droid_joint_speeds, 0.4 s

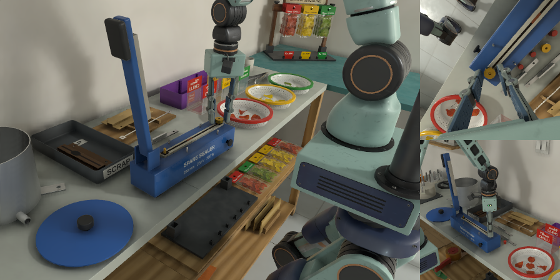R joints 0 21 -7 127 5 32 27, 402 -43 886, 0 0 -100, 62 79 0, 34. Torso joints 345. Base. Camera -65 735 1307, 47 -74 -49, -82 -57 7

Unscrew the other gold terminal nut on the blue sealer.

[-0.42, 0.04, -0.48, 0.00, 0.34, 0.02, 1.73, 0.76, 0.000, 0.000, 0.000, 0.000]
